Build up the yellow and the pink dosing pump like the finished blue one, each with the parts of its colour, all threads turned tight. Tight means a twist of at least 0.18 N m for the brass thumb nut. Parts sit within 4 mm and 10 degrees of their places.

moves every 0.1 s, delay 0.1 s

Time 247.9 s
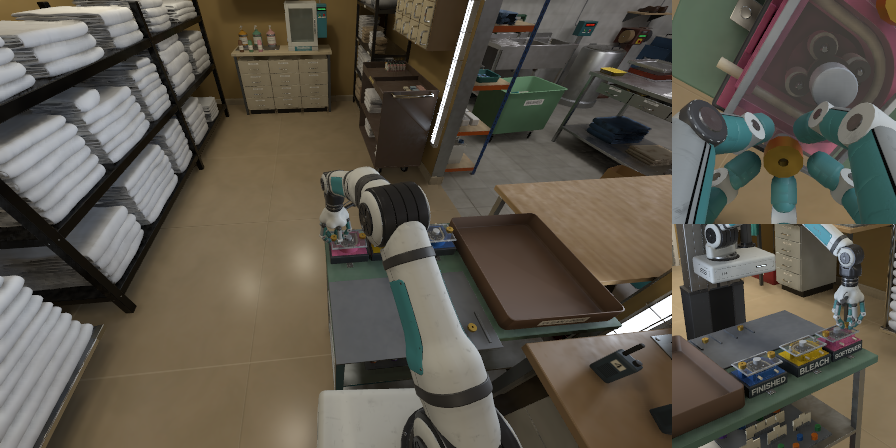C545 R500682422500600500482500402032t500476647i522493646m514520646r486519647l477492647e526574335

R501499499500500501500t500505500i496502500m498497500r503496500l505502500
R501499499500523501500t500505500i496502500m498497500r503496500l501500499
R501499499500539500500t500500499i496502500m498497500r500500499
R502499499500548500500t500499499i495501500m497496500
R501499499500551500500t500504498i497501498m498498498r503494497l505502498
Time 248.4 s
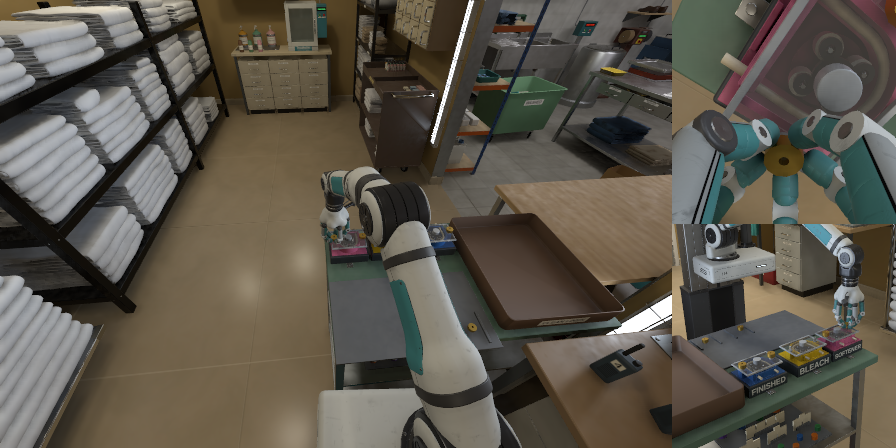C545 R499682422500600500461500408023t500481647i517494647m512516647r489517647l481494647e526573335

R501499499500552500500t500508498i493503496m496494496r506490496l510503496
R501499499501552500500t500511496i489504493m493491493r509486493l514505493
R501498499500552500500t500509496
R501499499500551500500r507486492l513503494
R501499500500551500500i489505493
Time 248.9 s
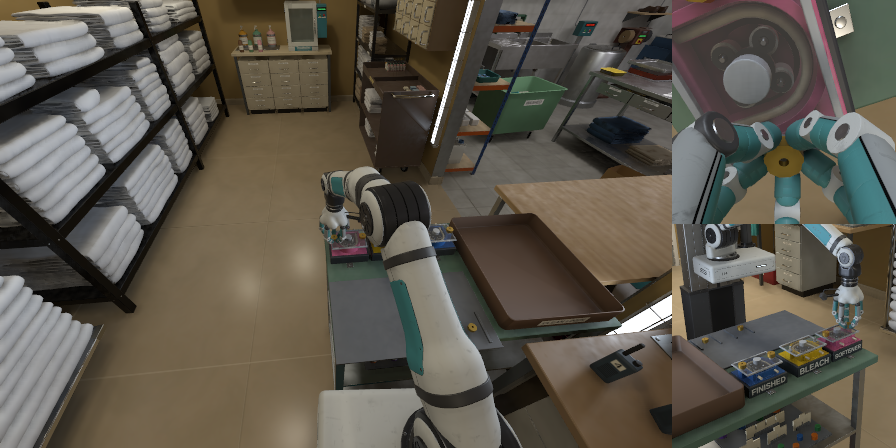C545 R499682422500600500401500483020t500483646i516494646m511514646r491517647l483495646e526573335

R501498500500552500500r506485492
R501498500500552500500
R501499500500552500500
R502499500500552500500
R502498500501551500500
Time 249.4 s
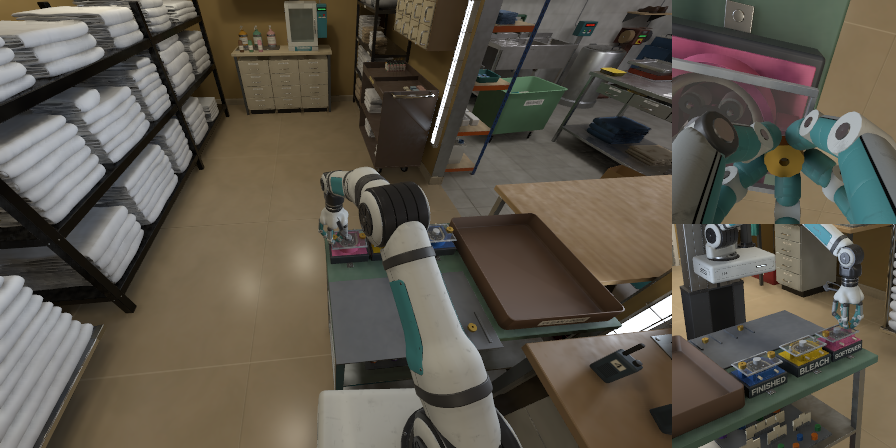C545 R499682422500600500432500573020t500483647i516494646m512514646r491517647l483495646e526574335

R502498500501551500500
R502499500500552501500t500509495i489506494m492493495r505485493
R502499500500552501500
R502499500500552500500
R502499499500551500500
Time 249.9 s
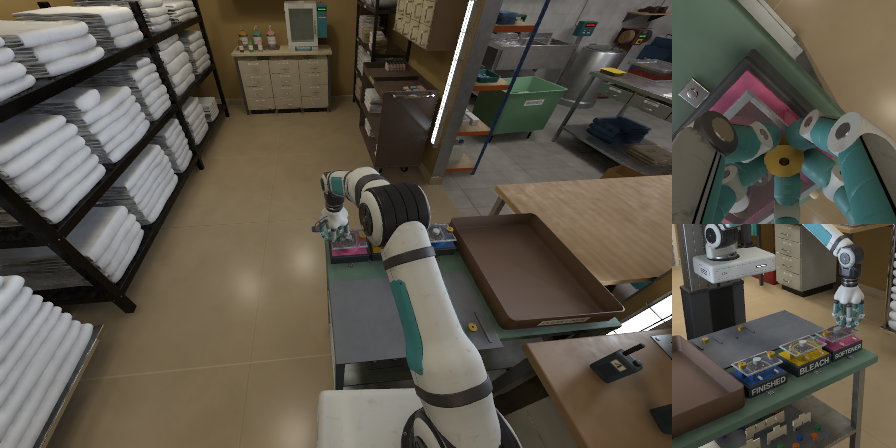C545 R499682422500600500514500599020t500483647i516494646m511514646r491516647l483494646e526574335

R503499499501551500500
R503499499501552500500
R503499499500552500500
R503499499500552500500
R503499499500552500500i490507493m494493495
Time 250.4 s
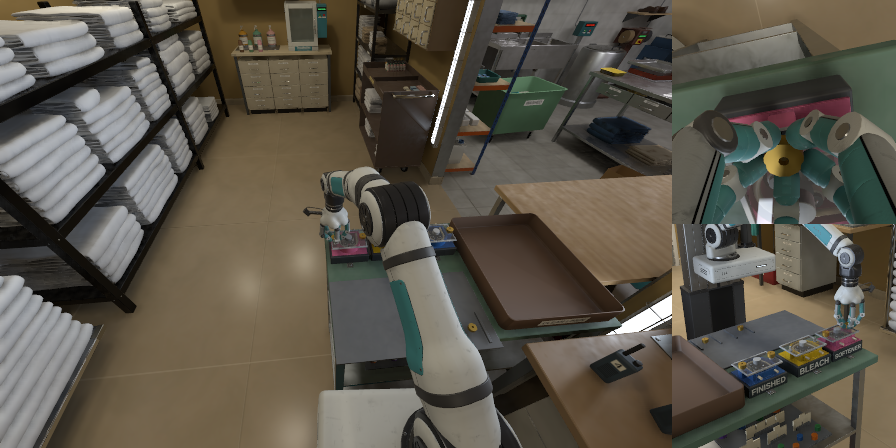C545 R499682422500600500594500533020t500483647i516494646m511514646r491516647l483494647e527573335

R502499499500551500500
R502499499500551500500
R502499498500552500500t501510495i491506495m494494496r506486492
R502499498500551500500t501508496i492505496m495495497r505489494l510503495
R502499498500542500500t500503499i497502499m498498499r502496498l504501498
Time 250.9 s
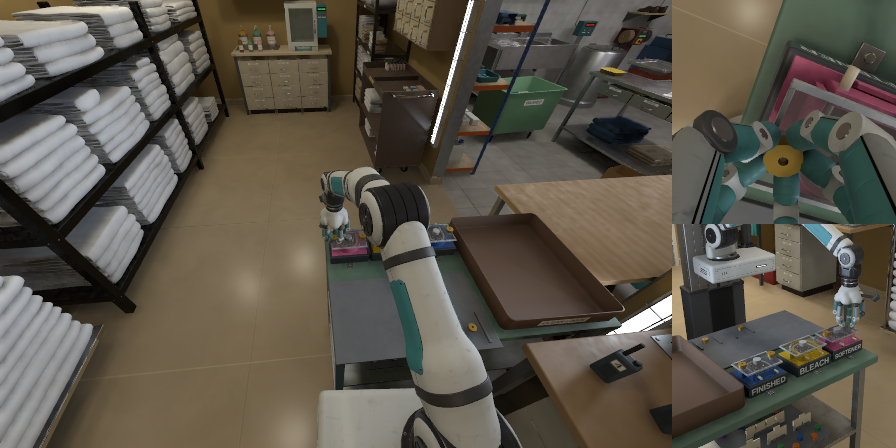C545 R499682422500600500579500439020t500483647i516494646m511514646r491516647l483494647e526574335

R502499499500532499500t500499500i500500499m500500499r499500500l499500500
R502499499500518499500m500501500
Ri501500500m501501500r499500500
Rt500499500i501500500m501501500r499500500l500499500
Rt500498500i503500500m502502500r498502500l498499500
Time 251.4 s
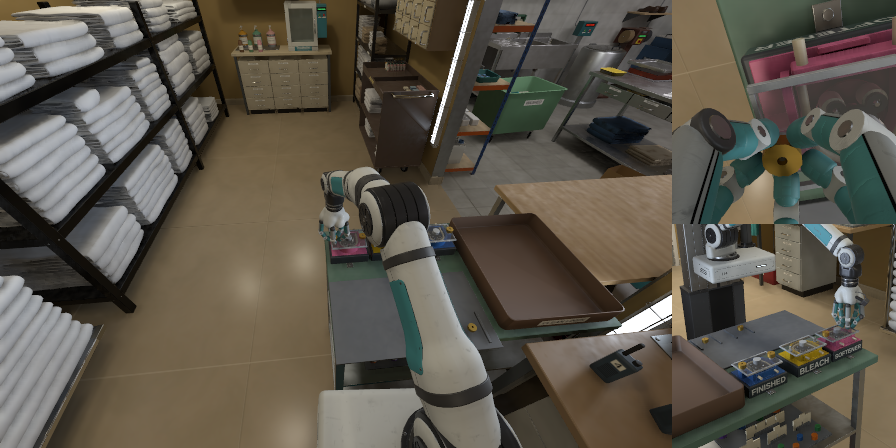C545 R499682422500600500549500413023t500481647i518493646m512515646r489518648l481494647e526574335

Rt500495499i505499500m503504500r496504499l496498499
Rm502503500r497503499l496499499
R501499499501492500500t500497500m501502501r498501500
R501499498501480500500m500501501r499500500l499500500
R501498498500467500500r500499500
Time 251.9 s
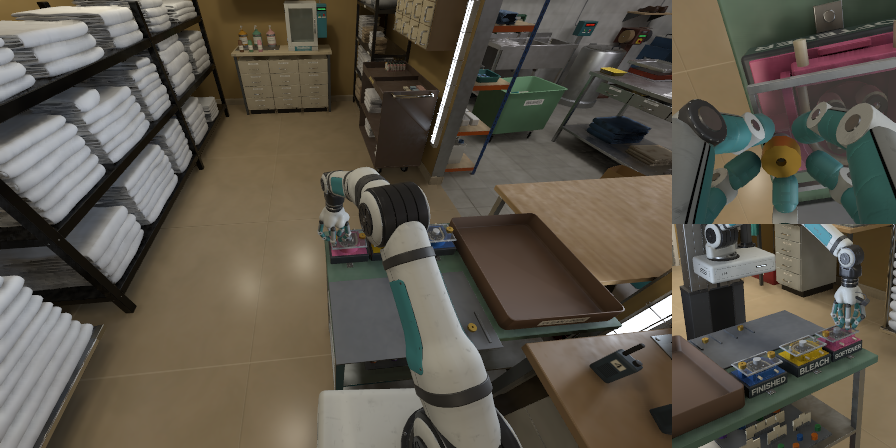C545 R500682422500600500557500418032t500476646i522492646m514519646r486521647l476492646e526573335

R501498499499456500500
R501499499500450500500
R501499499500448501500
R501498499500448500500
R501499499500449500500
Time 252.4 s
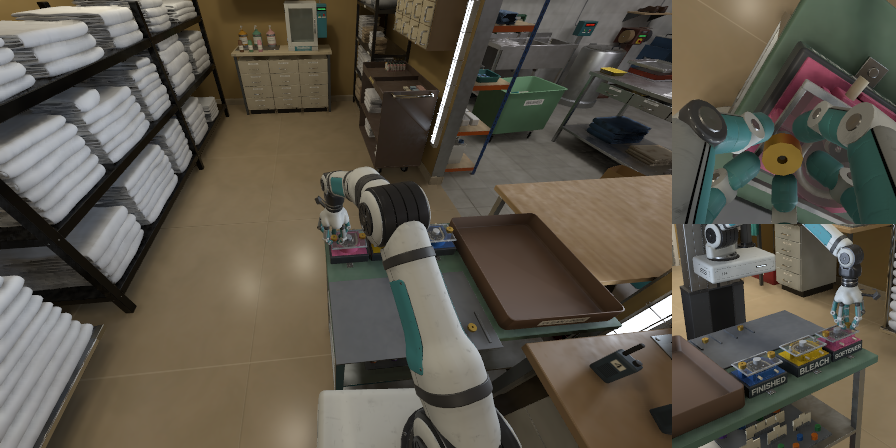C545 R500682422500600500600500493032t500475647i523492646m514519647r486520647l477492646e526573335

R501499499500449500500
R501499499500448500500
R501498499500448500500
R501498499500449500500
R501499499500449500500
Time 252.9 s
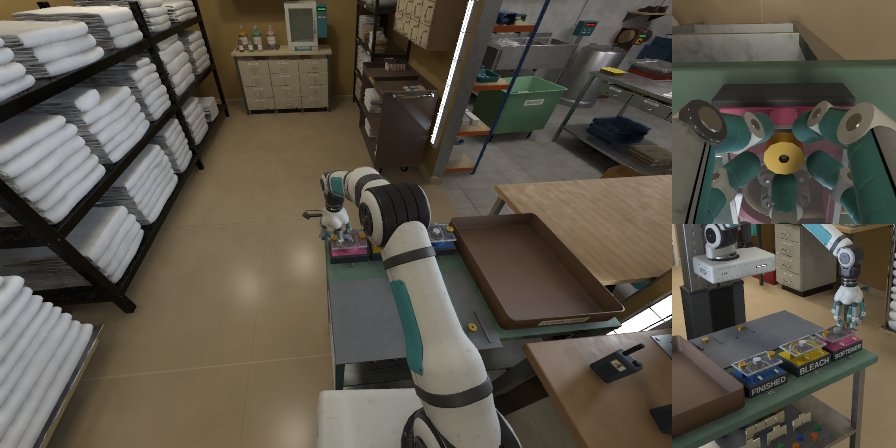C545 R499682422500600500561499579032t500475647i523492646m514519647r486520647l477492646e526573334

R501499499500448500500
R501499499500448500500
R501499499500449500500
R501499499500449500500
R501499499500448500500
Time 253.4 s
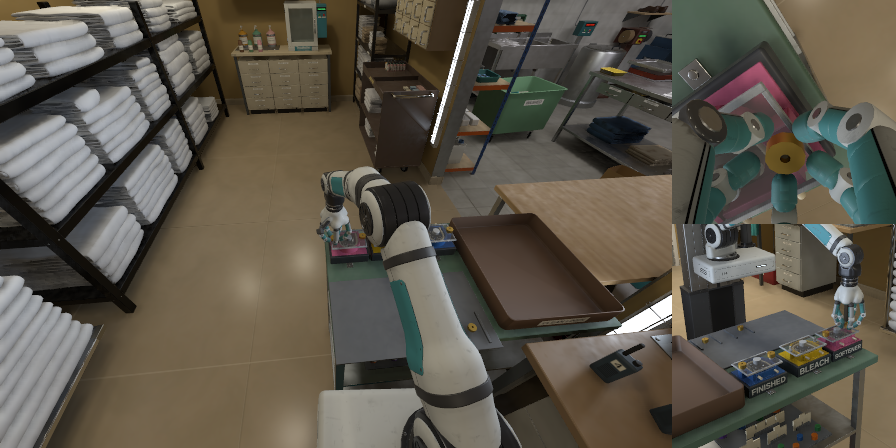C545 R499682422500600501467499594032t500475647i523492646m514519647r486520647l477492646e526573335

R501499499500448500500
R501499499500449500500
R501499499500449499500
R501499499500449499500
R501498499500448500500
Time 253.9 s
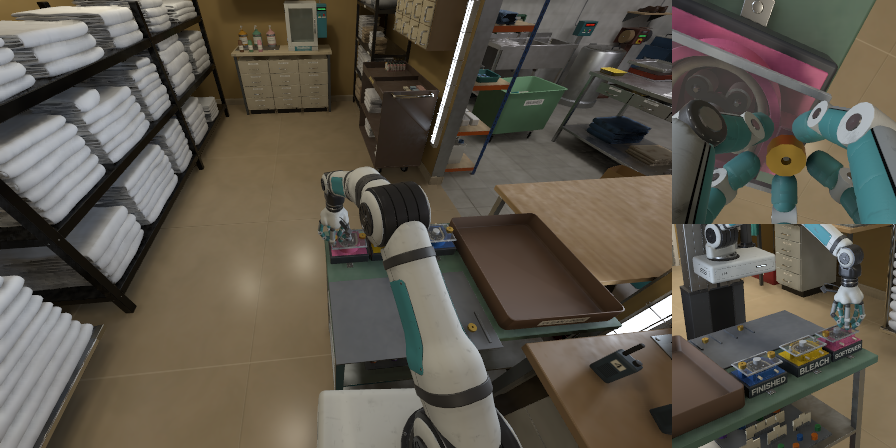C545 R499682422500600500403500524032t500475647i523492646m514519647r486520647l477492646e526574335

R501498499500448500500
R501499499500449500500
R501499499500449500500
R501499499500448500500
R501498499500448500500
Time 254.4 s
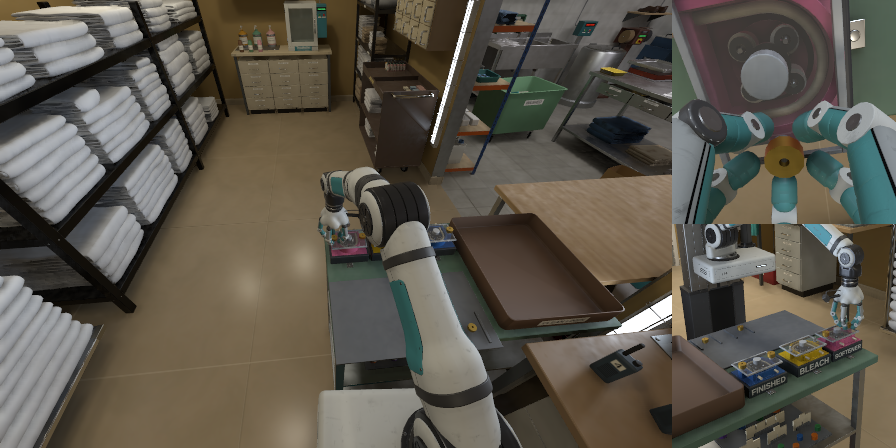C545 R500682422500600500427500432032t500475647i523492646m514519647r486520647l477492646e526574335

R501499499500449500500
R501499499500453501500t500503500i498501500m498497500r502497500l503501500
R501499499500463501500t500505500i496502500m497496500r503495500l504502500
R501498499500481500500t500505500i496502500m497496500l504502500
R501498499500506500500t500505500i496502500m496495500r503495500l505502500
